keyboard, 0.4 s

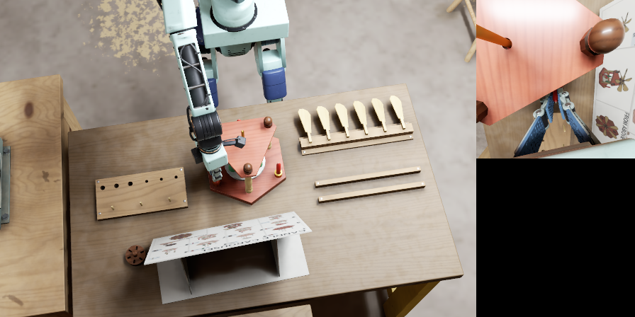R -135 1650 733, 0 100 -2, 40 -2 -92, 11. Base. Camera 1747, -4 90 43, 100 4 0

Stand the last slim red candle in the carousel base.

> f9 x11
